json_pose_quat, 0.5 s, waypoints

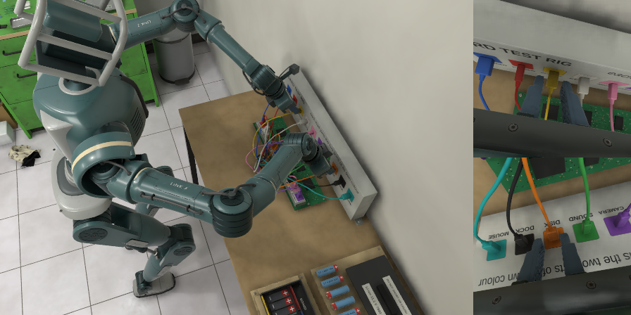R 633 -273 112, 59 0 -81, 0 100 0, 24. L 633 -19 113, 58 -1 -82, -1 -100 0, 25. Base. Camera 158 -799 1112, 19 53 -82, 94 -33 0
{"right": {"position": [0.633, -0.273, 0.112], "rotation": [0.308, 0.000, 0.951, 0.001], "gripper": 0.024}, "left": {"position": [0.633, -0.019, 0.113], "rotation": [0.002, 0.953, -0.006, 0.302], "gripper": 0.025}, "base": [0.000, 0.000, 0.000]}

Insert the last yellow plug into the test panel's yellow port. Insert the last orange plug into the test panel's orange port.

{"right": {"position": [0.568, -0.305, 0.177], "gripper": 0.077}, "left": {"position": [0.568, 0.013, 0.178], "rotation": [0.001, 0.954, -0.007, 0.299], "gripper": 0.075}}
